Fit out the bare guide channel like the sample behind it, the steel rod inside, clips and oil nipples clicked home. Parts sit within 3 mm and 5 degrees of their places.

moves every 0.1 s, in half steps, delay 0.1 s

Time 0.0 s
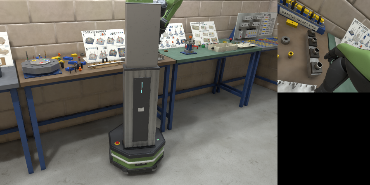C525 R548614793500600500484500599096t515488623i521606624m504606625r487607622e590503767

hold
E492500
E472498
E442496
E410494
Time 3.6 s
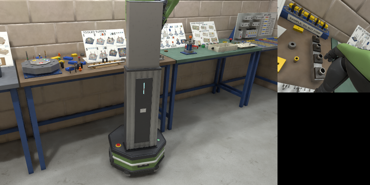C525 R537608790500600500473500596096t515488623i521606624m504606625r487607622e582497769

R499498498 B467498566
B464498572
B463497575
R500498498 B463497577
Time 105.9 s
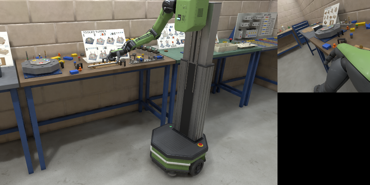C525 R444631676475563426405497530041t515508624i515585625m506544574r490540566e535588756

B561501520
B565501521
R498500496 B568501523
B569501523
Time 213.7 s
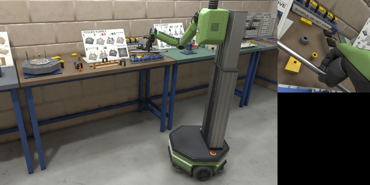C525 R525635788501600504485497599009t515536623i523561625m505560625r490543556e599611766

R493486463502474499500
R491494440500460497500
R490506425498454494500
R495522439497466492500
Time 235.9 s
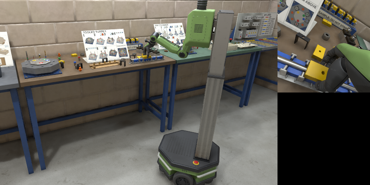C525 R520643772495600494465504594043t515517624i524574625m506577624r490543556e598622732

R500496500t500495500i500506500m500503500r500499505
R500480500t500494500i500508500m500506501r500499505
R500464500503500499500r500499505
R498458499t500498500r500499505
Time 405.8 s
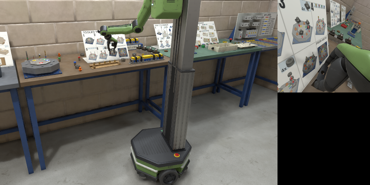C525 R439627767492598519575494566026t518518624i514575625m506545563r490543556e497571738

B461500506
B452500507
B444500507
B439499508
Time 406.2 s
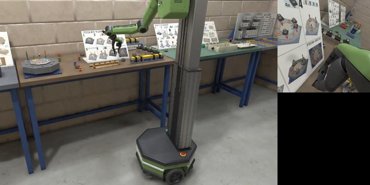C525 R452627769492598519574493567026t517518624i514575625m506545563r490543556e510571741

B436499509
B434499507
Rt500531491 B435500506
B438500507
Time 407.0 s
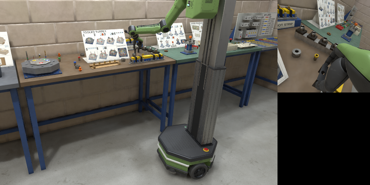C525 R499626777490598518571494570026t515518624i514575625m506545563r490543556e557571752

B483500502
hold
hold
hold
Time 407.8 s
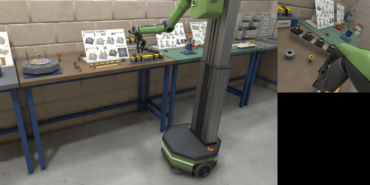C525 R505627778490598518570494571026t515518624i514575625m506545563r490543556e565571754

R505490502503462508500
R510492499503452509500t500531491
R517492494503444508500
R520492491502440506500
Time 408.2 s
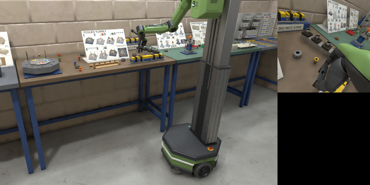C525 R506625779480597516550496587026t515518624i514575625m506545563r490543556e575571761

R523494488503440501500
R524498485504440499500
R526500484502442495500
R528502482504442492500
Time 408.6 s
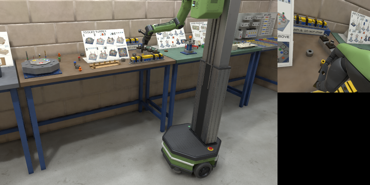C525 R511623776474596507507494600026t513519624i514575625m506545563r490543556e590565772

R529508481503446490500
R530514483500450489500
R527520486499466492500
R520524491498480494500
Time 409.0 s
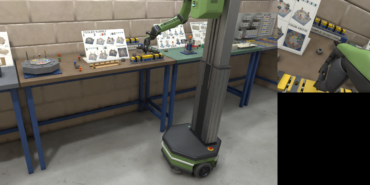C525 R517625772479598499467493594026t513519624i514575625m506545563r490543556e598555781

R511518494497492497500
Rt504531491
hold
hold
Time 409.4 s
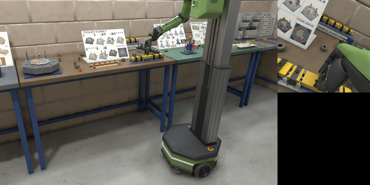C525 R520628771482598496458496591026t513519624i514575625m506545563r490543556e601554782

R500502500500498500500
R499504498498492501500
R499506498496492501500
R499506498498496501500
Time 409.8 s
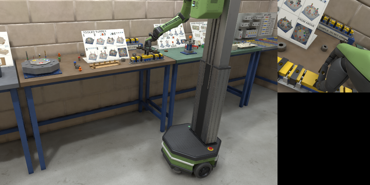C525 R520629771482598495456496590026t514519624i514575625m506545563r490543556e601553782

R500506500
R500506500
R500506500
R500504500500500500500
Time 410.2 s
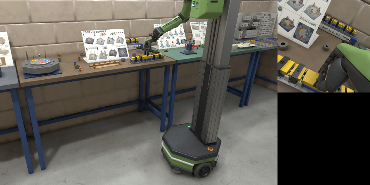C525 R520630771482598494454497589026t514519624i514575625m506545563r490543556e601554782

R500504500
R499504498500500500500
R499506498
R500510500499500498500
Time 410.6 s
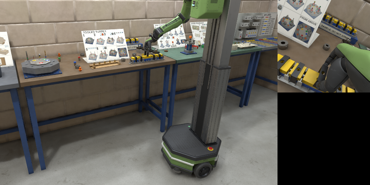C525 R520631771482598493454498589026t514519624i514575625m506545563r490543556e602555781

R500512500
R500512500
R500510500498500501500
R500510500498500501500
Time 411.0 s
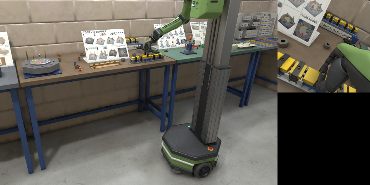C525 R520634771483598493454499589026t514519624i514575625m506545563r490543556e602557780

R500510500
R500510500499500498500
R500512500
R498512501
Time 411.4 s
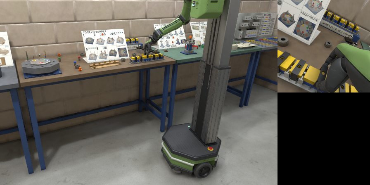C525 R520636771484598492454500589026t514519624i514575625m506545563r490543556e602558779

R498510501
R500510500499500498500
R502510499
R502508499
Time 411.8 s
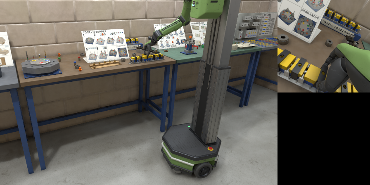C525 R519638771485598491454501589026t514519624i514575625m506545563r490543556e602560777

R500504500498500501500
R497504499
R497506499
R500506500
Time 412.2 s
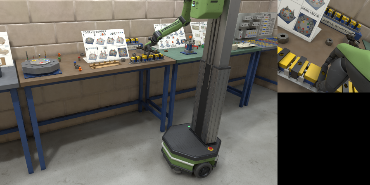C525 R519639771485598490454502589026t514519624i514575625m506545563r490543556e602561776

R501508502
R500510500499500498500
R500510500
R500510500
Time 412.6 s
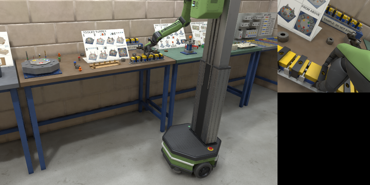C525 R519641771485598490454502589026t514518624i514575625m506545563r490543556e602562775

R500514500
R501518502497500499500
R499520503
R499524503
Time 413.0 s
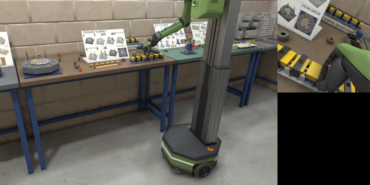C525 R519642771485598489454503589026t514519624i514575625m506545563r490543556e602562775

R499526504
R494504502500500500500
R496504501
R496508501499500498500
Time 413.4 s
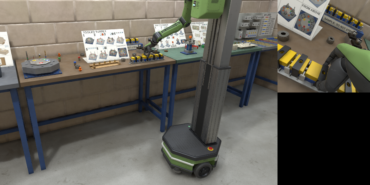C525 R519642771485598490454502589026t513518624i514574625m506545563r490543556e602562775

R499506498t505532491i505471492
hold
hold
R498502501500500500500
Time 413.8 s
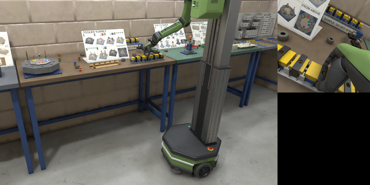C525 R519642771485598490454502589027t514518624i515574625m506545563r490543556e602562775

hold
hold
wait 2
R498500501
hold
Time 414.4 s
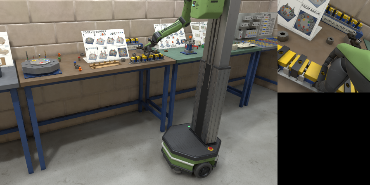C525 R520642771485598490454502589027t515517624i515574625m506545563r490543556e602562775

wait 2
Rt503532491i503473492
Rt501516497i501487497
Rt500499500i501500500
Rt500499500i501502500
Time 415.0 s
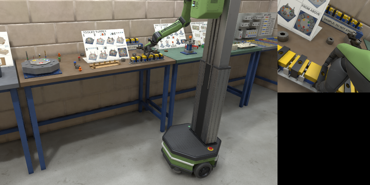C525 R519642771485598490454502589028t514516624i514573625m506545563r490543556e602562775

Rt501498500i501503500
Rt501498500i500504500
Rt501496500i500505501m500499503r500499503
Rt501498500m500499507r500498506
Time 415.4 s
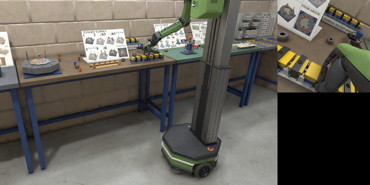C525 R519642772485598490454502589034t515512624i515578625m506545563r490543556e602562775

Rt500501500m500498507r500497506
R501492497t500496500i500506500m500500506r500499506
R501478496503500501500m500500505r500500504
R501466497503500503500m500501503r500500503
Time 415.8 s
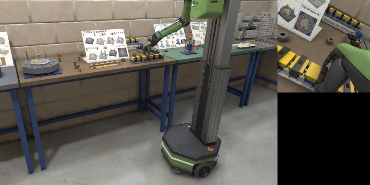C525 R519640771485598490454502589039t515509624i515584626m506543571r490540564e602562775

R501462497503500503500t500499500
R499472498503500503500m500500501r500500501
R500488500
hold
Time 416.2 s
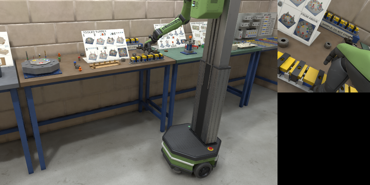C525 R519634771483598492454499589042t515507624i515586626m506543574r490540566e602557780

hold
hold
B503500501
B512500503
B524500506
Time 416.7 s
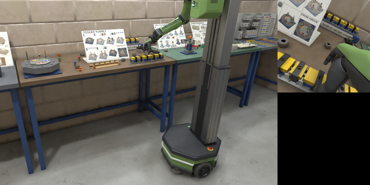C525 R519634771483598492454499589042t515507624i515586626m506543574r490540566e601557780

B536500509
B546500511
R492502496 B555501513
B561501515
